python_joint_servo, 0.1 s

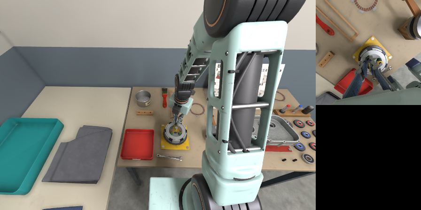R joints -8 27 -1 128 1 25 35, 402 42 123, 0 0 -100, -49 -87 0, 9. Torso joints 402. Base. Camera -4 137 753, 63 1 -77, 2 -100 0
arm.servo_j([-0.134, 0.463, -0.023, 2.231, 0.019, 0.445, 0.612])
arm.gripper.move(0.009)
torso.move(0.402)
base.move(0.000, 0.000, 0.000)

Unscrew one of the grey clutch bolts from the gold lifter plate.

arm.servo_j([-0.030, 0.468, 0.101, 2.228, -0.104, 0.447, 0.250])
arm.gripper.move(0.007)
